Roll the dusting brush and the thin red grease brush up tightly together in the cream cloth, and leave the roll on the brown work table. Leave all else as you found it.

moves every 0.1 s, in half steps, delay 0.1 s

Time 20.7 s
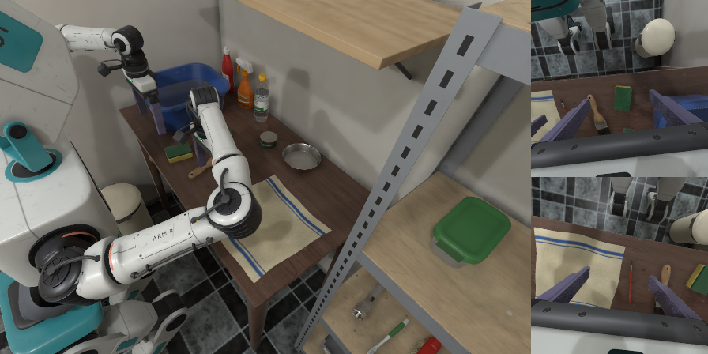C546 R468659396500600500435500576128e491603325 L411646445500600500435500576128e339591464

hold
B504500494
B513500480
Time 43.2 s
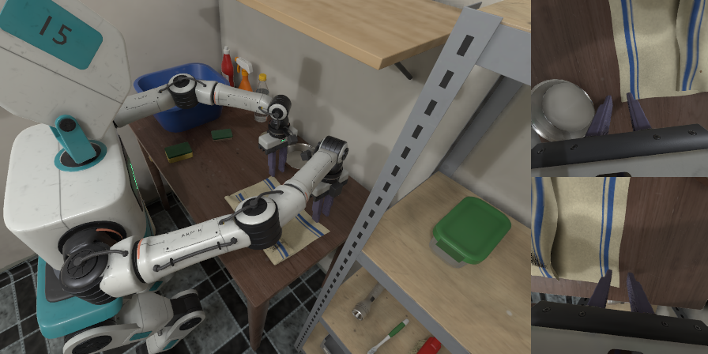C546 R553686381506599491581500558033e502617329 L518685429504600495419500442032e442616446

hold
hold
R495518496 L494518495
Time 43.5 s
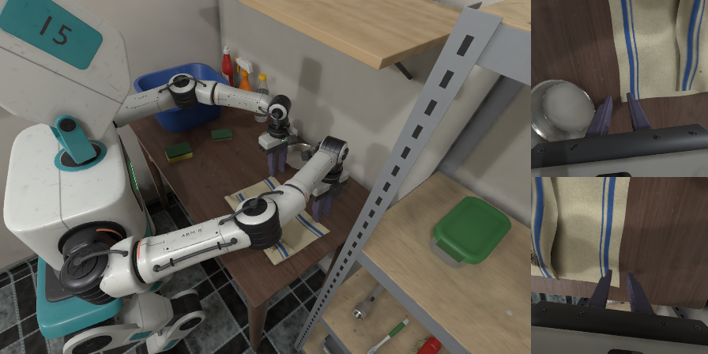C546 R553686381506599491581500558033e502617328 L519685429504600495419500442032e442616447

R490536493 L489534491
R494536495 L490536493
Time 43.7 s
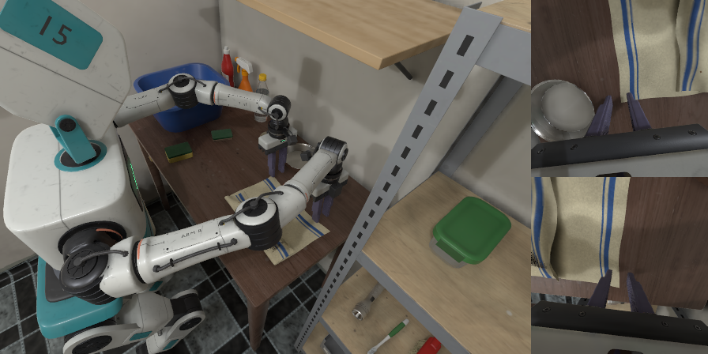C546 R553687381506599492581500558033e503617328 L518687429504600495419501441032e442617447

R498524497500500500491 L495526496500500500492
R496512498 L496512498
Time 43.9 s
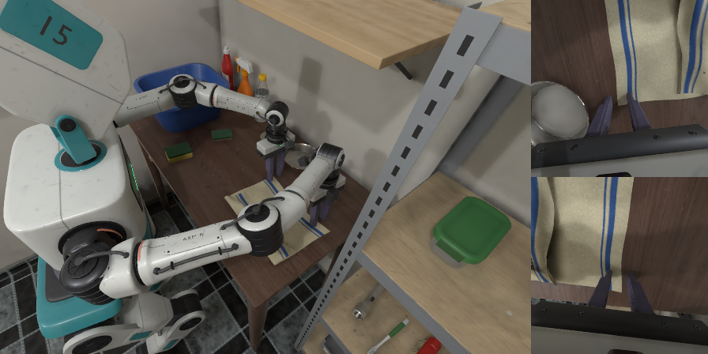C546 R552692380506599491581500558033e503619326 L517692428504600495419500442032e441619449

R495504496500500500483 L496504498500500500484e498492501
R495504496 L495502496
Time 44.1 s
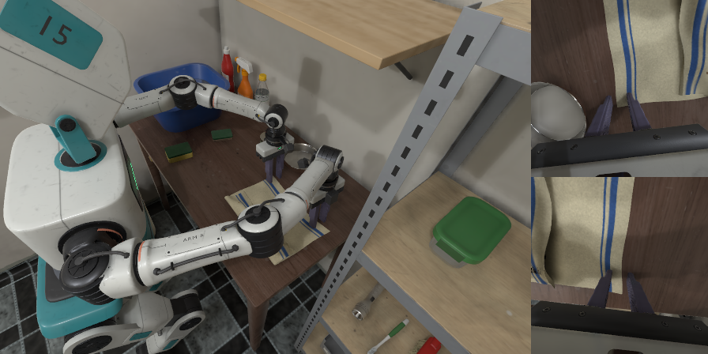C546 R551692380506599491581500558033e503619325 L516692428504600495419501442032e441619449

R495504496500500500476 L495502496500500500477
R495504496 L495502496
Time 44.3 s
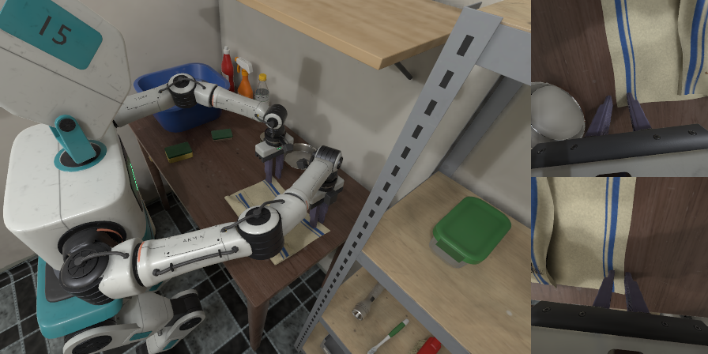C546 R551692380506599491581500558016e504619324 L516692427504600496419501442032e441617449

R496504495500500500495 L495502496500500500468
R495504494 L495502496
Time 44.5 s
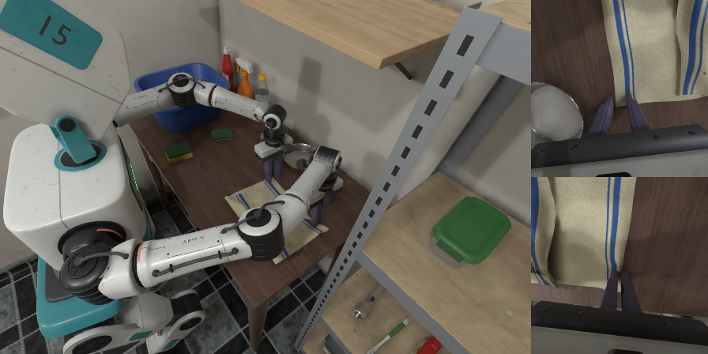C546 R550692379506599492581500558002e504619323 L515692427504600495419501441006e440617450

R495504494 L495502496
hold
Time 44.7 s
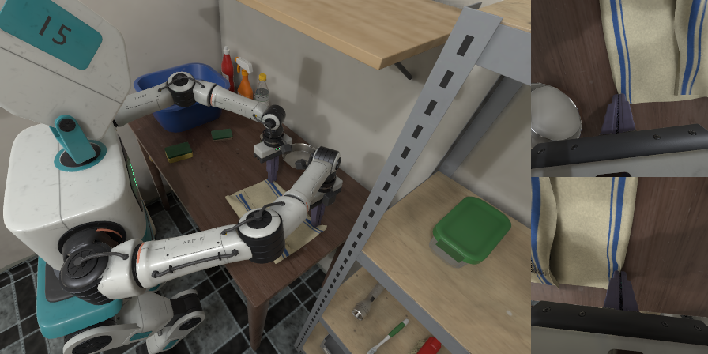C546 R550692379506599492581500558002e504619322 L515692426504600496419501441001e440617451

R499504498
hold
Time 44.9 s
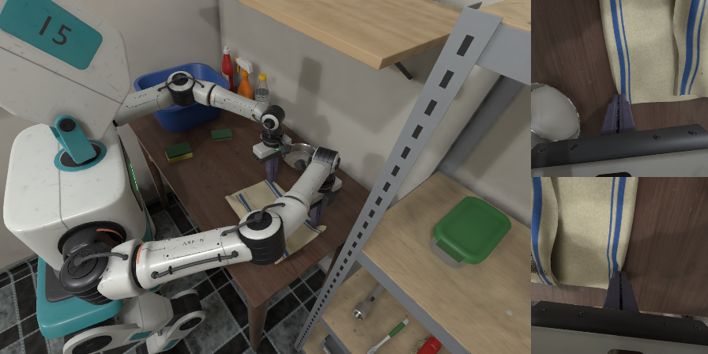C546 R549692379506599492581500558002e504618321 L514692426504600496419501441001e440617451

hold
hold
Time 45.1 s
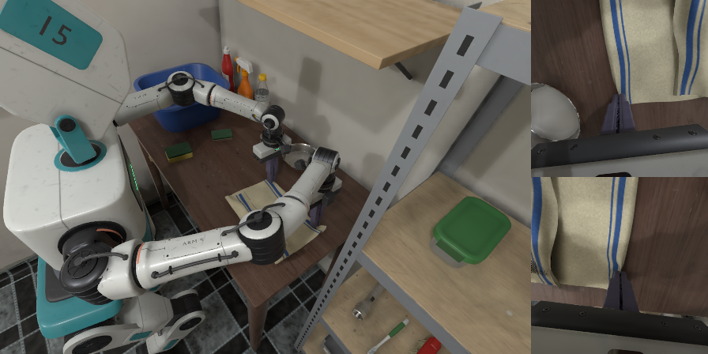C546 R549692379506599492581500558002e504618322 L514692426504600495419501441001e440617451

hold
hold
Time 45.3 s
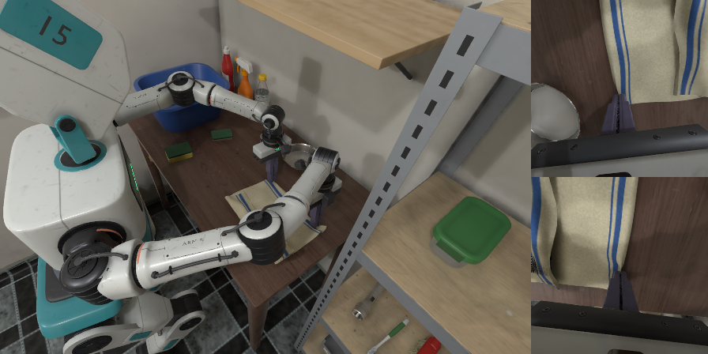C546 R549692379506599492581500558002e504618322 L514692426504600495419501441001e440617451

R491486491 L491484494
R481466484 L481464487
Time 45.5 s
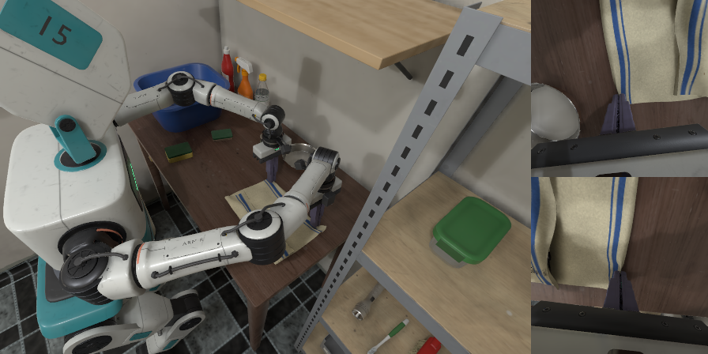C546 R549692379506599492581500558002e504618322 L514692426504600495419501441001e440617451

R468442476e501458460 L469442478
R456432467 L458432469
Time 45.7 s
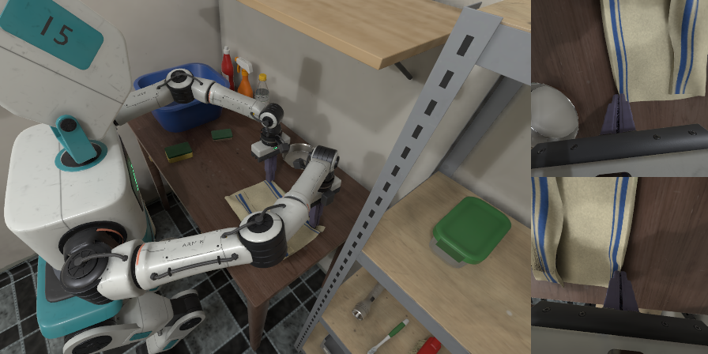C546 R547689377506599492581500558002e504616318 L512689425504600496419501441001e439614452

R448432459 L448432463
R444436457 L444438457500500503500
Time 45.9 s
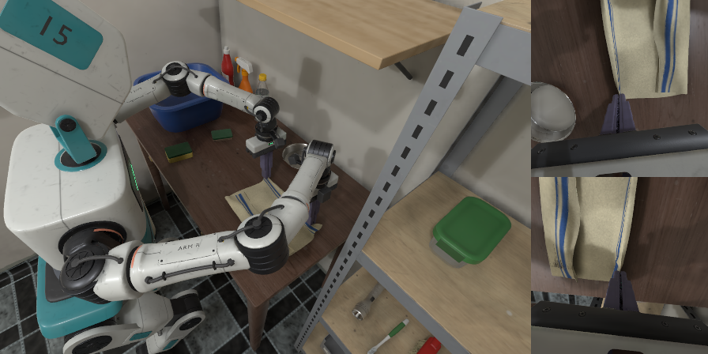C546 R543681374507599492581499558002e504610312 L508681421505600496419501441001e436609455

R439444453501500502500 L440444455501500502500
R436452450503500500500 L437452454
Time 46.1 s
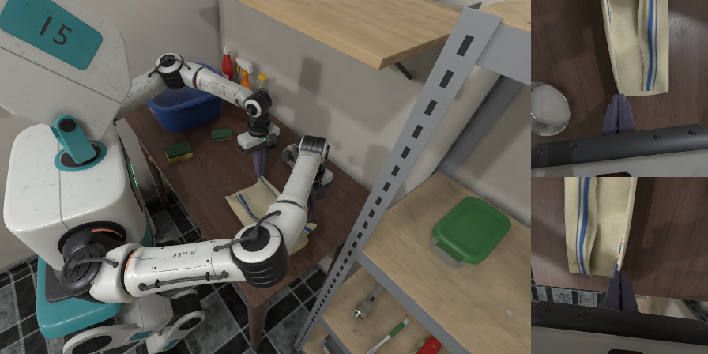C546 R536674369507599492581499558002e503606305 L501674417505600496419501441001e433604456

R432460448504500499500 L432462451503500500500
R429470448506500501500e481484423 L431472449506500498500
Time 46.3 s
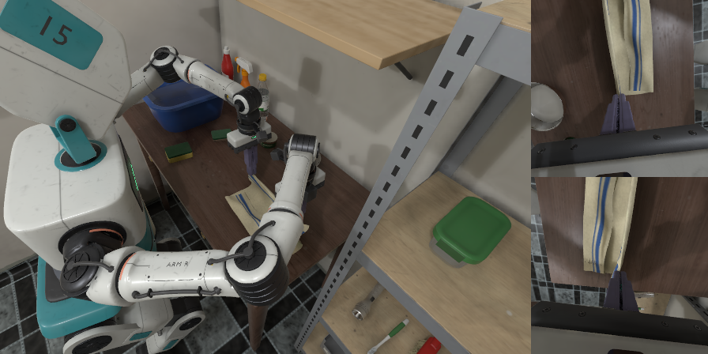C546 R529669364508600494581498559002e502604296 L494669412505600497419502441001e430600458

R427484444506500501500 L428486449506500498500
R427500444507500500500 L428500449504500499500
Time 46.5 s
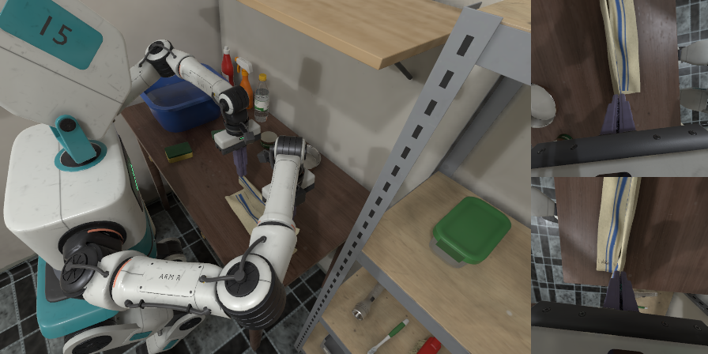C546 R519665357508600497581495559002e498602283 L484665405507600500419505441001e426594458

R431522446507500500500 L432522451506500498500e493478490
R436542450506500501500 L437542454506500498500e503484483
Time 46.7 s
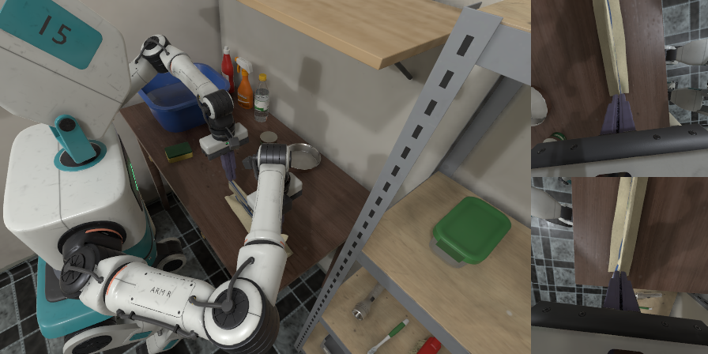C546 R513665352509600499581493559002e497603278 L478665400508600501419507442001e426593458

R446560460506500501500 L447562462506500498500e513498483
R459572471506500498500 L462574471505500496500e521508482
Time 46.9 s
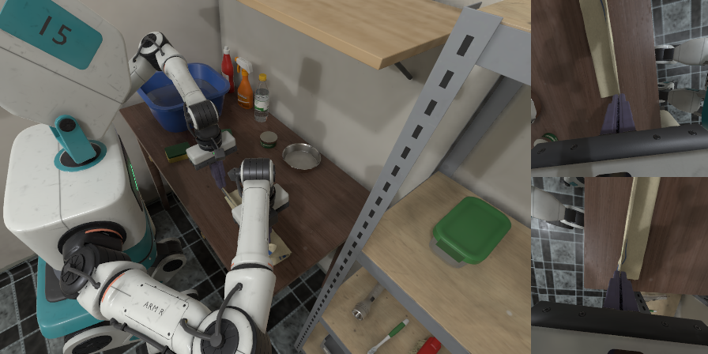C546 R506670347510599502581491559002e494606270 L471669395509600504419510442001e426590456

R473572480506500498500 L474572482503500498500
R483564487506500498500 L485564489503500500500
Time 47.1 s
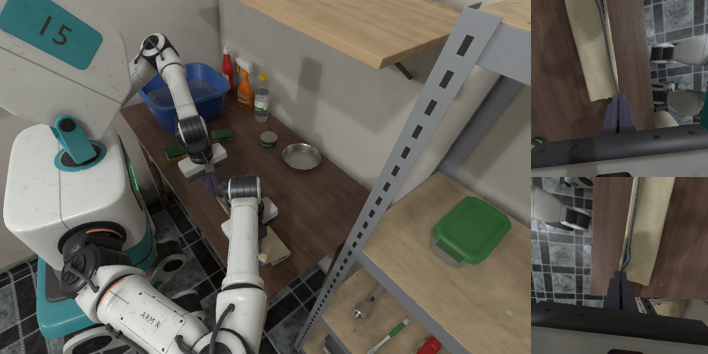C546 R501677343511599505580489558002e493610265 L466677392511599506420512442001e428591454

R491550491 L491550494503500500500
R498534497503500500500 L496536498503500498500
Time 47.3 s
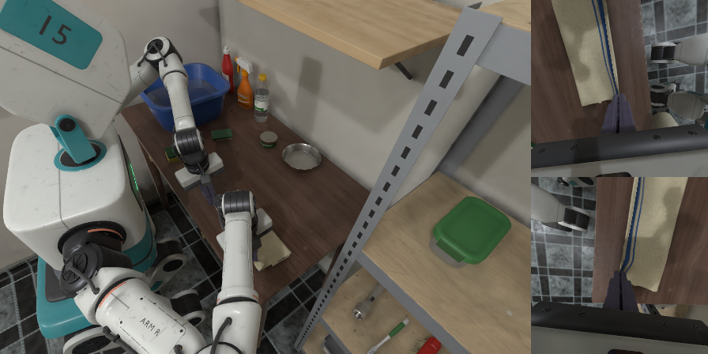C546 R499685342511599507580487558002e492614262 L464684391511599507420513442001e430593452

R497518500 L499520498
hold
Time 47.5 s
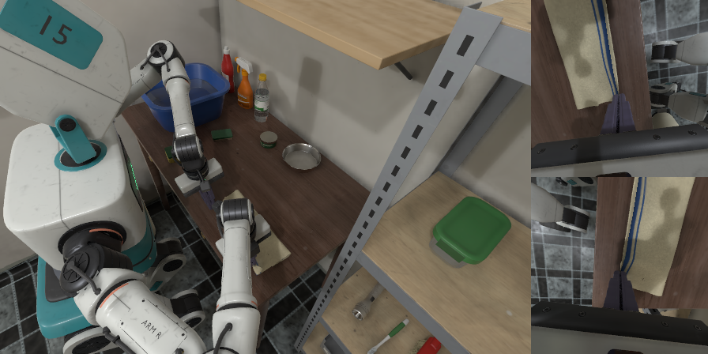C546 R498689342511599508580486558002e491616261 L464688390512599508420514442001e432594451

hold
hold
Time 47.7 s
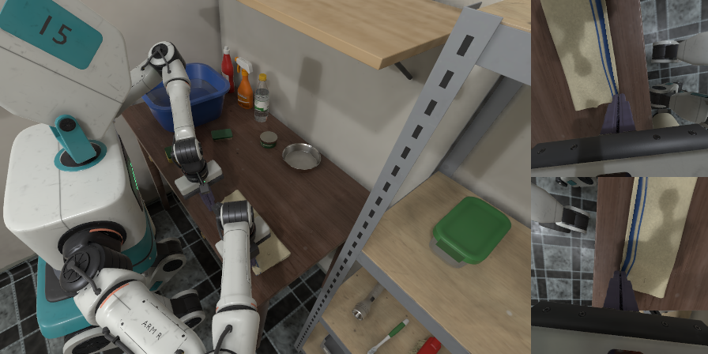C546 R498689342511599508580486558002e491616261 L464689390512599508420514442001e432595450

R499498498500500500518 L497498500500500500518
R496498495500500500524 L496498498500500500524
R496498495 L495498496
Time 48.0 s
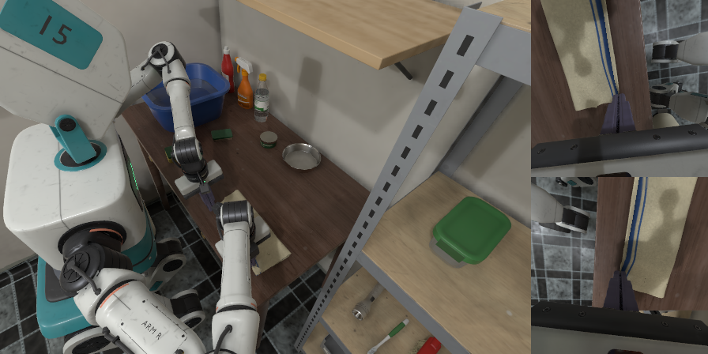C546 R498689341511599508580486558002e491616261 L464689390512599508420514442001e432595451

R494496495 L494496495
R489484491 L489484491
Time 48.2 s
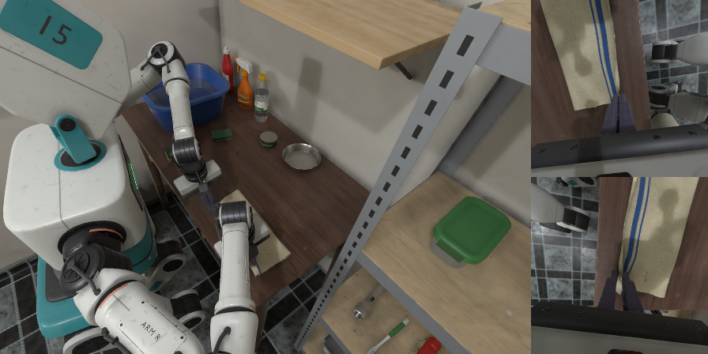C546 R498689341511599508580486558023e491616260 L463689390512599508420514442008e432595450

R488472494500500500513 L483470490500500500513
R497456520e507472520 L481448501498500504500
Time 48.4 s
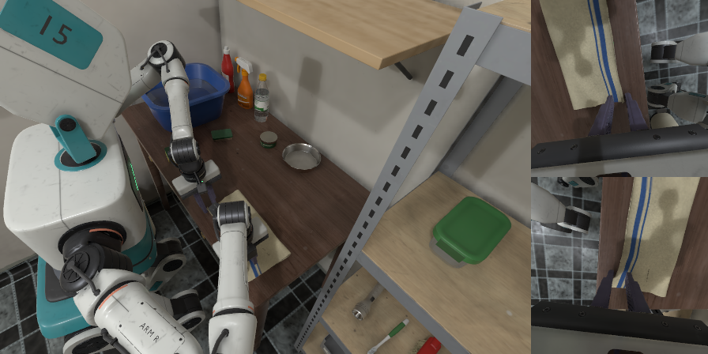C546 R496688340511599508580486558026e490616259 L462687389512599508420514442025e432594450

R513448548499500498540 L482430516494500509540
R522460571500500497540 L473432534493500510540
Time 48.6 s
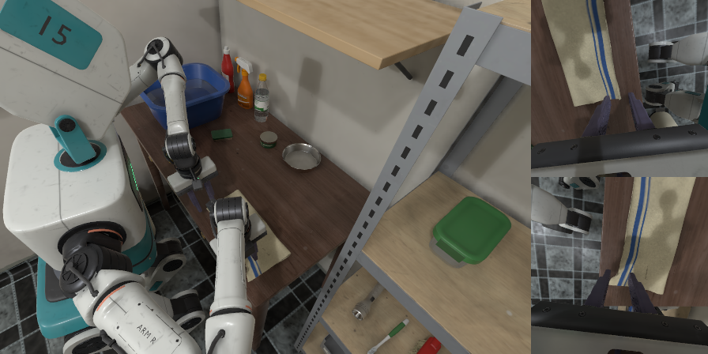C546 R496683341511599509580486558039e491613261 L460682388511599507420513442039e430591451

R523480582502500499524 L463442547494500509528
R527494587 L455456557494500509500e434494558
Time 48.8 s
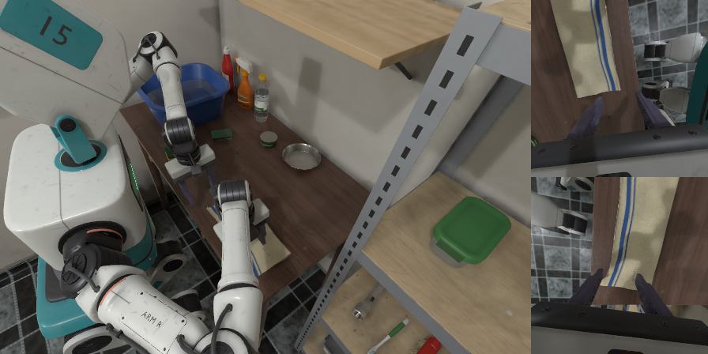C546 R499678351512599508580485558084e496608273 L456672394507600504419508442088e421590460

R527504584 L453468561494500509500
R520512567502500499500 L461480551496500508500
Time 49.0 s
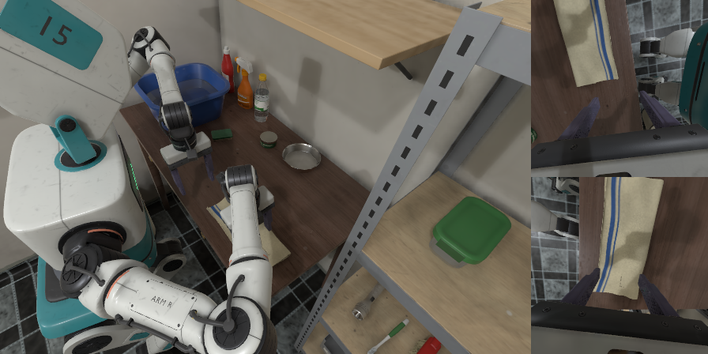C546 R501677359512599508580485558084e498607278 L452669398505600502419505442088e417589464

R513516545 L472488536
R508512521 L484494519500500503500
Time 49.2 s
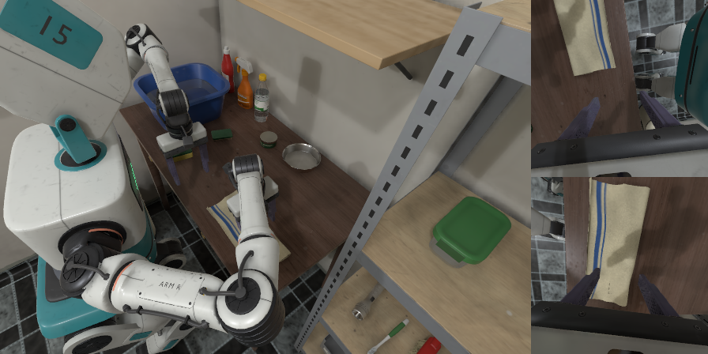C546 R504679368512599508580485558084e501606288 L447666406502600500419501442088e408591471

hold
hold
